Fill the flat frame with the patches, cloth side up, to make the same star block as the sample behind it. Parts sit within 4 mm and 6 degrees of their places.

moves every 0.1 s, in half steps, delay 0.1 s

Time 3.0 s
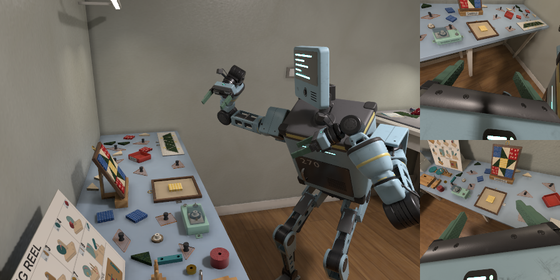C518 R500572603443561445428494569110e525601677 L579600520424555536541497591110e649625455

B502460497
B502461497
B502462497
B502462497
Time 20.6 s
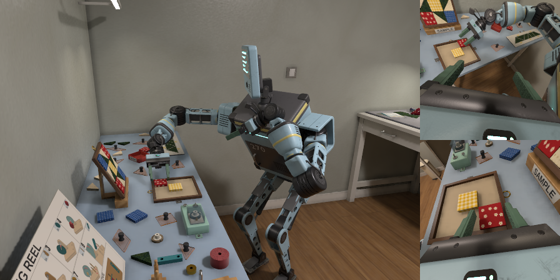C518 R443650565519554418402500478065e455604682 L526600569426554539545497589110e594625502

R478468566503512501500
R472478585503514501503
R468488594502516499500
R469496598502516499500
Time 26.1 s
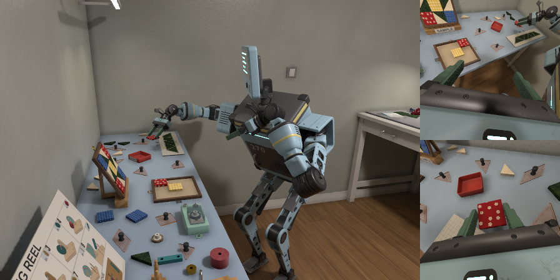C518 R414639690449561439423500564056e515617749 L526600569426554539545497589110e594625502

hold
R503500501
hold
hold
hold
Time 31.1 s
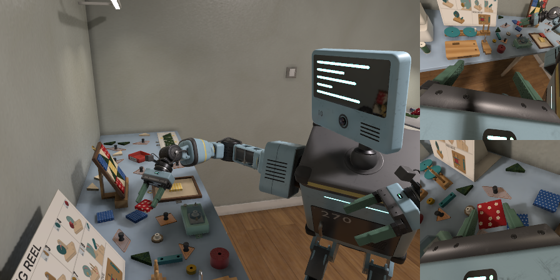C518 R443639484465561429410500544056e525617566 L581600394418554519520497598110e664625346

hold
hold
hold
hold
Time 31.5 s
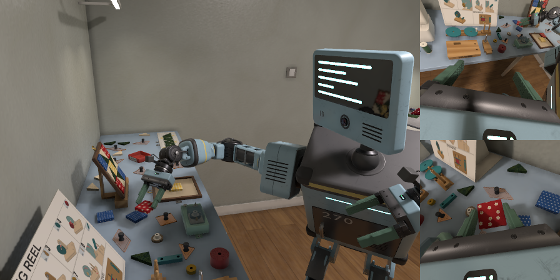C518 R443639484465561429410500544056e525617566 L581600394418555519520497598110e664625346

hold
R510496513500506500500
R520492530500512500500
R532492548500518500500
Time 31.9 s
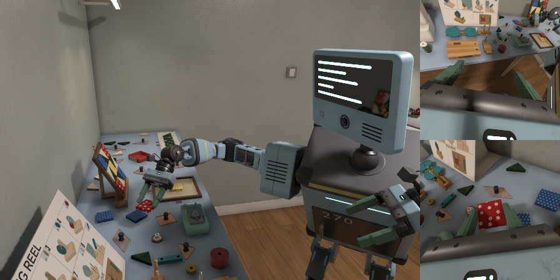C518 R445638487462561431412500548056e529617568 L581600394418555519520497598110e664625346

R542494561500524500500
R551498574500530500500
R555498581499532498500
R557500585499534498500e611492522
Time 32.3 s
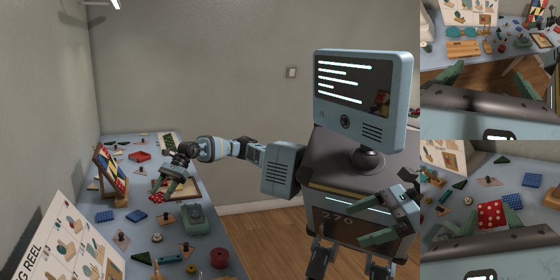C518 R456637502448561440425500566056e549617575 L581600394418554519520497598110e664625346

R558500586500534500500e616488514
R559500588500534500500
R559502588500534500500
R557508587500534500500
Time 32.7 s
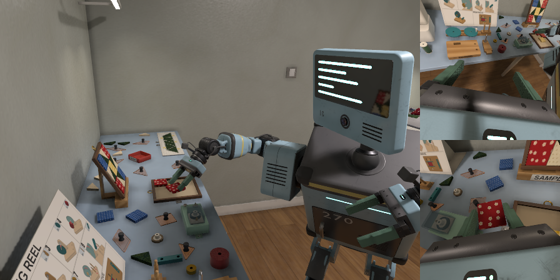C518 R469637522434561456445500583056e575616576 L581600394418554519520497598110e664625346

R556516586500534500500
R551528577499532498500
R545538567499530498500
R531544547500526500500
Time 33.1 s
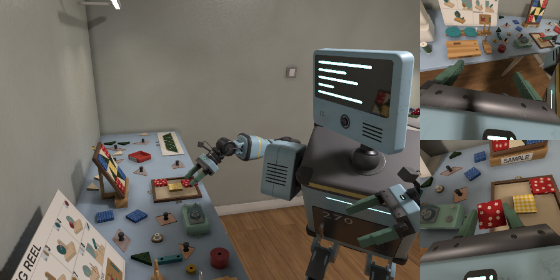C518 R480643539425561473467500594056e596619571 L581600394418554519520497598110e664625346

R519544529500520500500
R509534516500512500500
R504522507500506500500
R501510502502504499500
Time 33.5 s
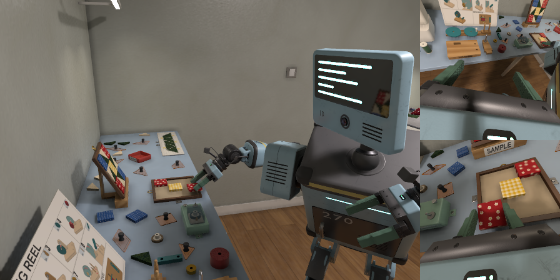C518 R483651544422560481477500597056e601624568 L581600394418555519520497598110e664625346

hold
hold
hold
R491502500
R485504502
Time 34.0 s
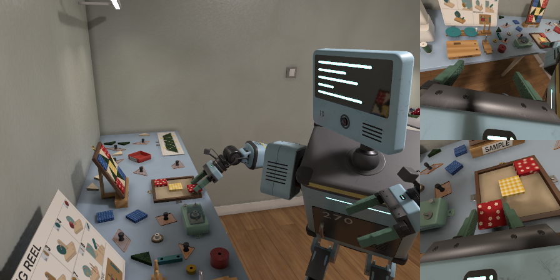C518 R483651544423561483478500598056e600624568 L581600394418554519520497598110e664625346

R482504501
R482504501
R487502501
R494502501
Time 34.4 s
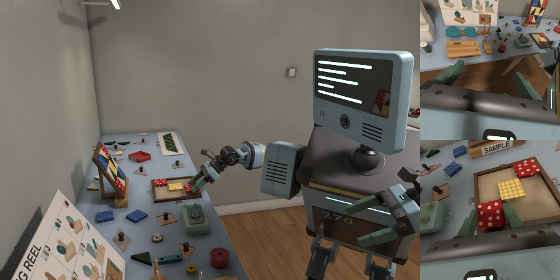C518 R479652544423561483478500597056e597625570 L581600394418554519520497598110e664625346

R498504501
R500506500
R500510500
R500510500
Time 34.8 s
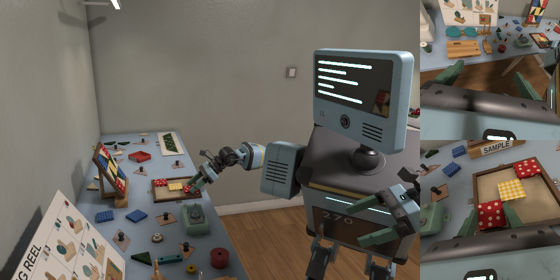C518 R479653544423561483478500597056e596626569 L581600394418554519520497598110e664625346

R500510500
R500508500
R503504498
R505500497
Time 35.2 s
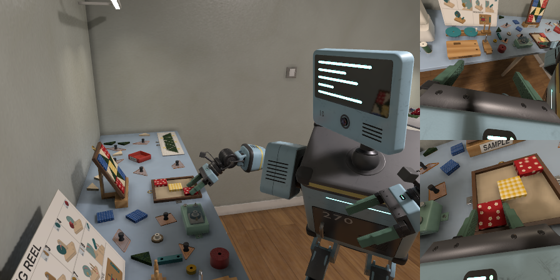C518 R479655544423561483478500597056e597627569 L581600394418554519520497598110e664625346

hold
R502500499
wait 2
R502500499500500500510
R502500499500500500509
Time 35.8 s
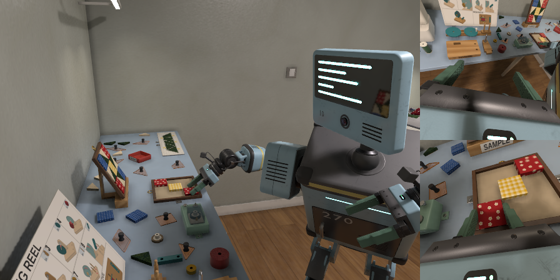C518 R479655543423561483478499597056e597627569 L581600394418555519520497598110e664625346

hold
hold
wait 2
R500488500
R497476499500502500500
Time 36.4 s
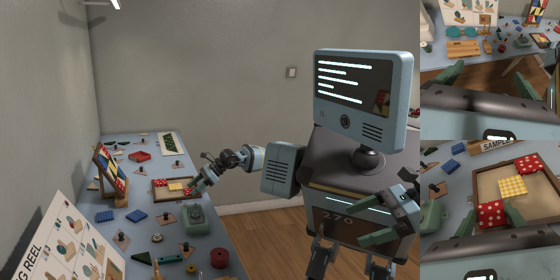C518 R479654543422561483478500597065e597627569 L581600394418554519520497598110e664625346

R486468492499510498500
R472468484499520498500
R455472473500526500500
R441478465501532502503
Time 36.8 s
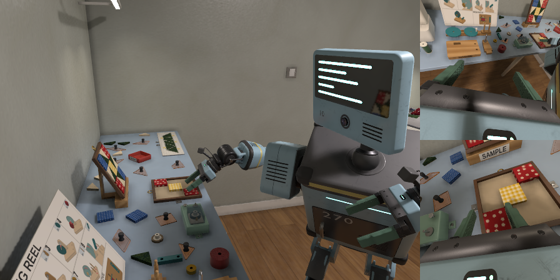C518 R474647540421561493491500600065e587628572 L581600394418554519520497598110e664625346

R431486459501536502500e366526514
R428492458498538501500
R428496458498538501500
R428500458501538502500
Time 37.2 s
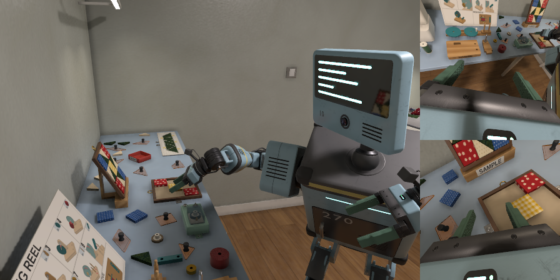C518 R458645531421560514518500598068e556633573 L581600394418554519520497598110e664625346

R427500456501536502500
R427500456501536502503e359476458
R428500458500536500500e365466445
R428502458500538500500e374460436
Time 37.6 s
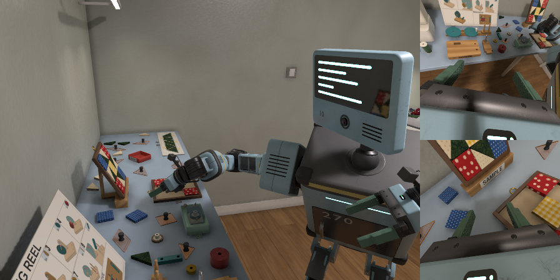C518 R442645521428559536545500589071e525629563 L581600394418554519520497598110e664625346

R429502455500536500500
R429500455503536501500
R429500455503536501500
R429502455500536500500
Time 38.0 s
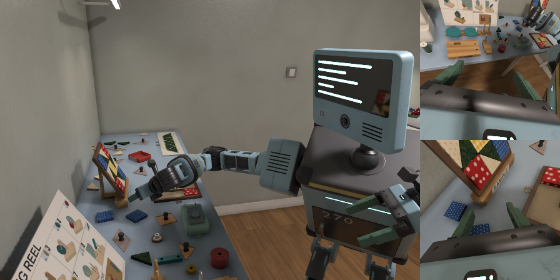C518 R426645511440558556568499573071e502617545 L581600394418555519520497598110e664625346

R429504455500536500500
R430506457500536500500
R434510461500532500500e448444376
R442514464500528500500e461470375
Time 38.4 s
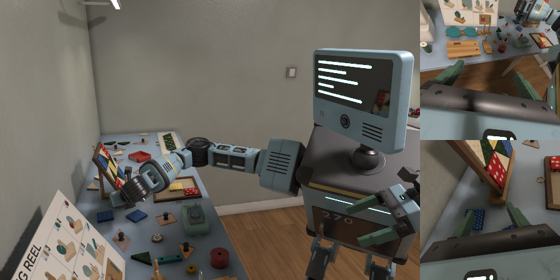C518 R411646502457557570585500552071e487602519 L581600394418555519520497598110e664625346

R454522471500524500500
R464524477500520500500
R478524485500514500500
R491518492500506500500
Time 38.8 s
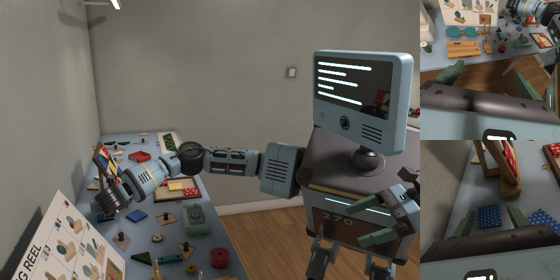C518 R403650497469556577593500538071e483602496 L581600394418555519520497598110e663625345

R496510498498502501500
R498504501
hold
hold
hold
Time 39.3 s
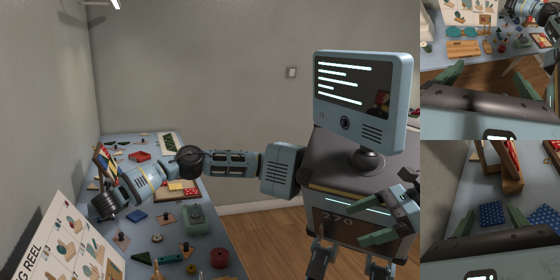C518 R403652497469557576593501537071e483603495 L581600394418554519520497598110e663625345

hold
hold
R499500503
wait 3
R497504502
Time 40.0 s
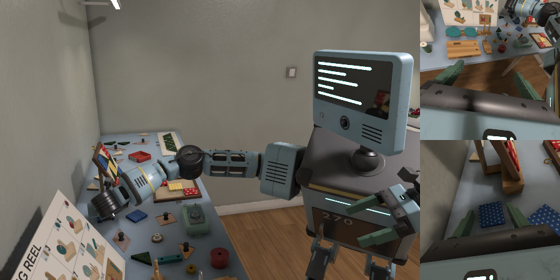C518 R403652497469557576593501537071e483603495 L581600394418554519520497598110e663625345

R494506506
R495508507502500499500
R497510506
R498514504
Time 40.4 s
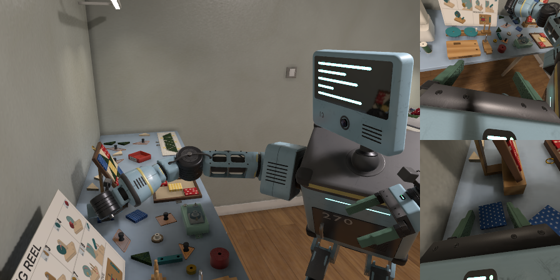C518 R402653498469556577593500537071e483604494 L581600394418554519520497598110e663625345

R498514501
R500510500
R500506500
hold
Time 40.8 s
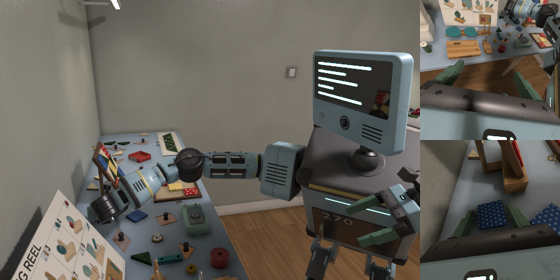C518 R402656499469556577593500537071e483605494 L581600394418554519520497598110e663625345

hold
R499500498500500500480
hold
hold
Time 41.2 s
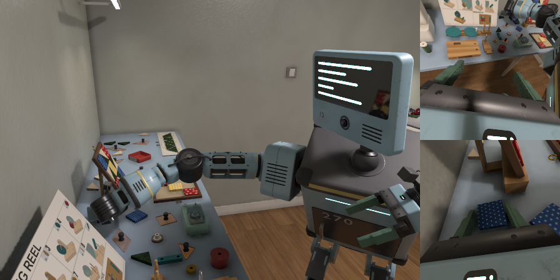C518 R402656498469556577593500537058e483605493 L581600394418554519520497598110e663625345

hold
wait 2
R500488500500500500495
R504474500
R518460495500494500500
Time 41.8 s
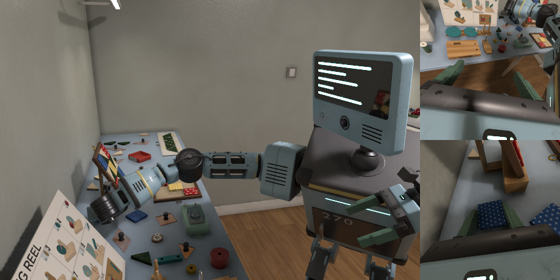C518 R402654498469556577593500537056e483603494 L581600394418555519520497598110e663625345

R534456490500488500500
R550464490499482498500
R561476493499480498500
R565484497500478500500
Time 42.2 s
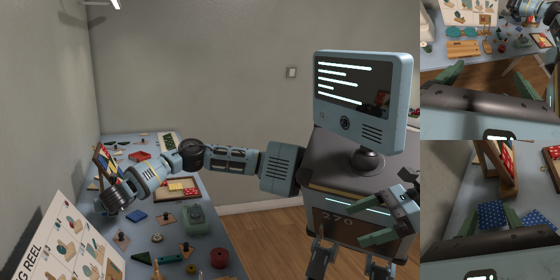C518 R410646496461557573588500547056e486599512 L581600394418554519520497598110e663625345

R570490506500472500500
R575496515502468499500
R571500528500464500500e550574607
R566500539500462500500e565582601
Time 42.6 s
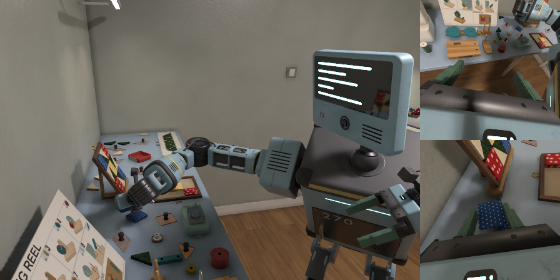C518 R425644498446557562576500565056e494610535 L581600394418554519520497598110e664625346

R559500547500462500500e578582596
R551502549500464500500e585572585
R545500550501464502500e595556582
R540498551501462502500
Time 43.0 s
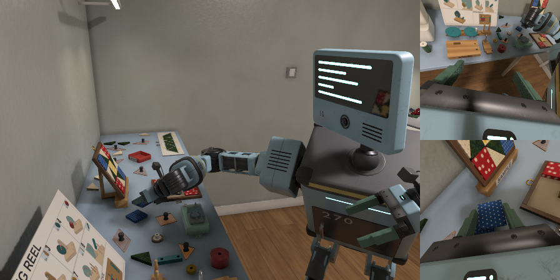C518 R437644509431557544554500584056e512626554 L581600394418554519520497598110e664625346

R537498553501462502500
R533498550500462500500
R530502549500462500500
R530504549500462500500
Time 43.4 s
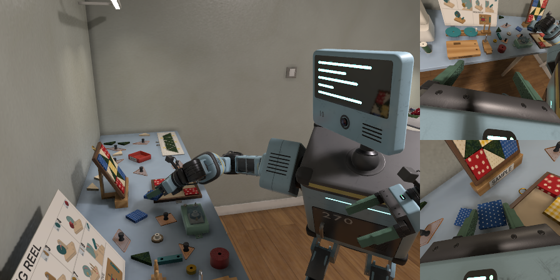C518 R445644520421557523528500596056e537634567 L581600394418554519520497598110e664625346

R529506550501464502500e617504532
R527508547501462502500
R525510543500464500500
R522512538498468501500
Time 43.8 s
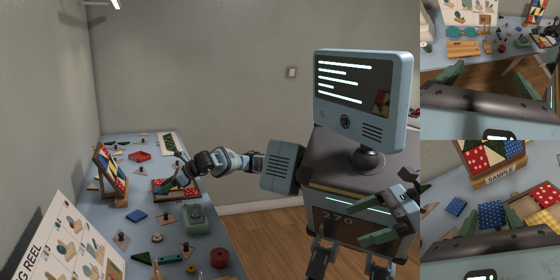C518 R451646531418557500500499600056e561633573 L581600394418554519520497598110e664625346

R515516531498472501500
R511516524500478500500
R508512514500486500500
R503510505500492500500
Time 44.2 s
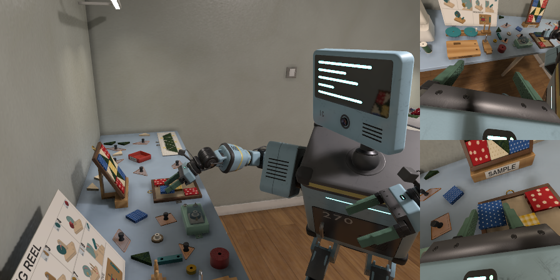C518 R455649537419557484481500598056e570629574 L581600394418554519520497598110e664625346

hold
R500502500
hold
hold
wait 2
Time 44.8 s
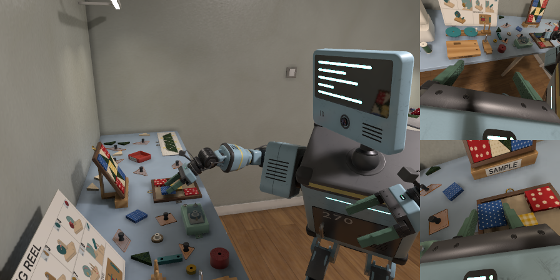C518 R455650537420557482479500598056e571629574 L581600394418554519520497598110e664625346

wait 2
R492504498
R483506498501498502500
R478508498
R478508498
R486506499
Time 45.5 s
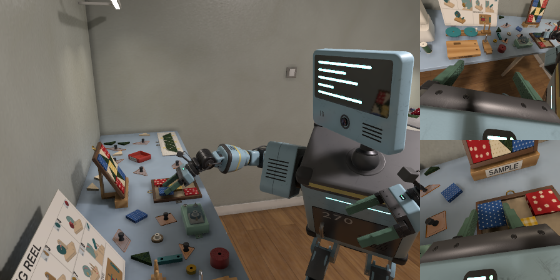C518 R451651537420556482477500597056e567630574 L581600394418554519520497598110e664625346

R491504500
R497504499
R500506500
R500508500
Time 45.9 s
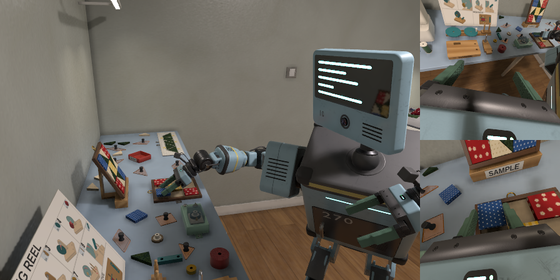C518 R450652537420556482478500597056e566631574 L581600394418554519520497598110e664625346

R500510500
R500510500
R500508500
R498504497
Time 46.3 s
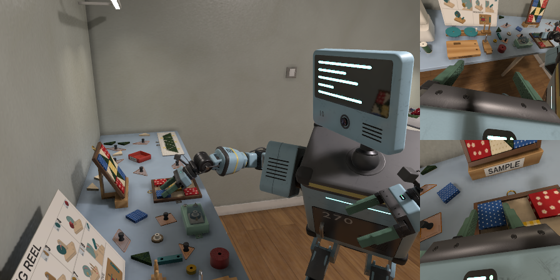C518 R450654537419556482478500597056e566632574 L581600394418554519520497598110e664625346

R495502496
hold
hold
R499500498500500500510
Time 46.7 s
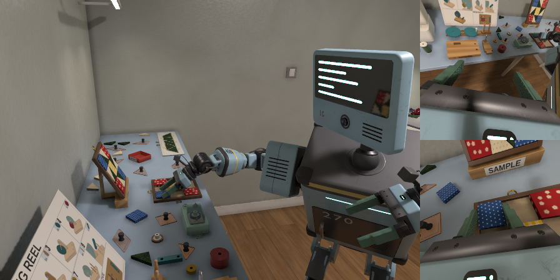C518 R449655536420557482478500598056e565632573 L581600394418554519520497598110e664625346

R499500498500500500509
hold
hold
hold
hold
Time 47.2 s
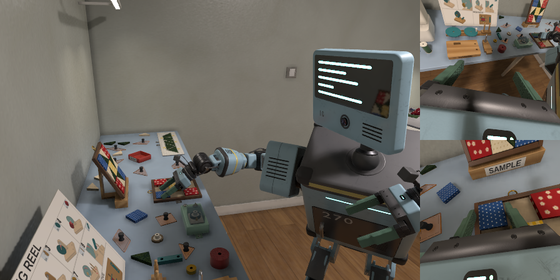C518 R449655536420557482478500598065e565632573 L581600394418554519520497598110e664625346

R500490500
R499478498500498500500
R496468489500490500500
R489466476499482498503e478460510
R481468458501476497500e461458508
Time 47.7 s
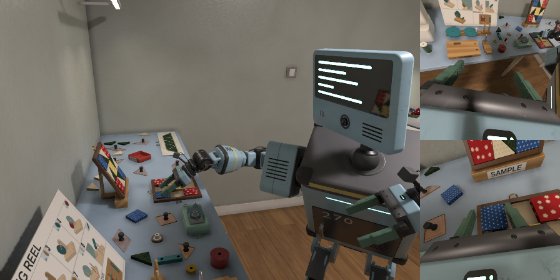C518 R449650534421557478473500596065e563627575 L581600394418554519520497598110e664625346

R474476441502472499500e448472502
R469484433500468500500e440486495
R467492429500466500503e435492491
R467500427502468499500e433494488
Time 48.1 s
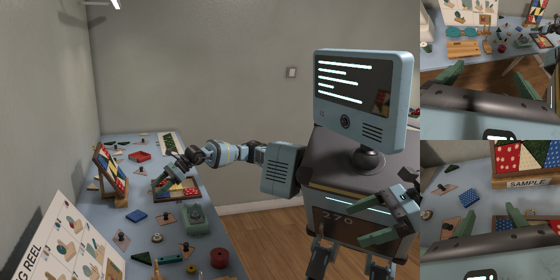C518 R442645521428558461452500588071e550622574 L581600394418554519520497598110e664625346

R468504428502468499500e433498483
R470510432500470500500
R473516440500472500500
R480522454502476499500
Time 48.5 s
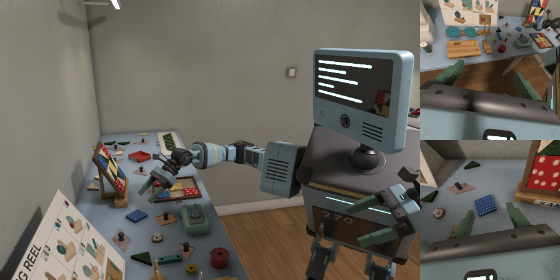C518 R436647506440558445433500574071e536623570 L581600394418554519520497598110e664625346

R487524468500482500500
R493520483500488500500
R496512493500494500500
R499506498
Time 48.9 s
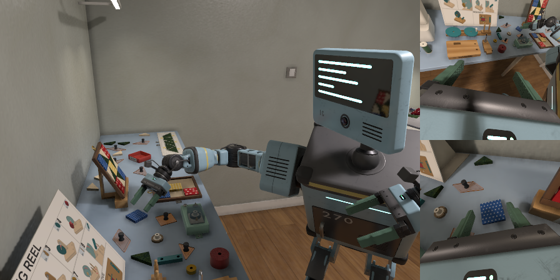C518 R433651500447559439424500565071e531625567 L581600394418555519520497598110e664625346

R500502500
hold
hold
R494504494500498500500
R489508488
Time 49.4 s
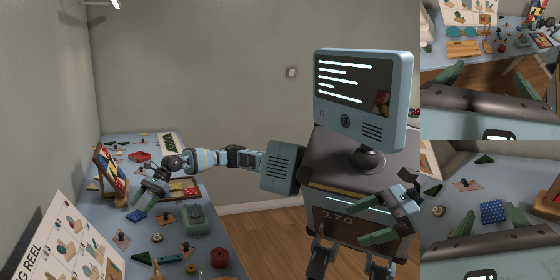C518 R433652499448559438424500565071e530625567 L581600394418554519520497598110e664625346

R487512489
R491516492
R494516494
R498516497
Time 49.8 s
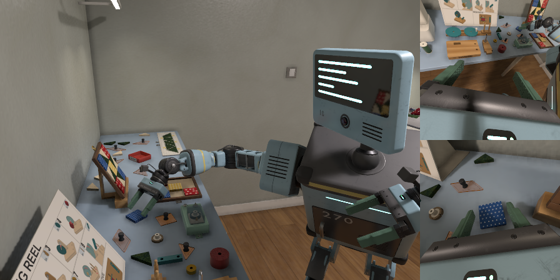C518 R430655497448559438423500564071e528626565 L581600394418554519520497598110e664625346

R500512500
hold
hold
R500500500500500500480
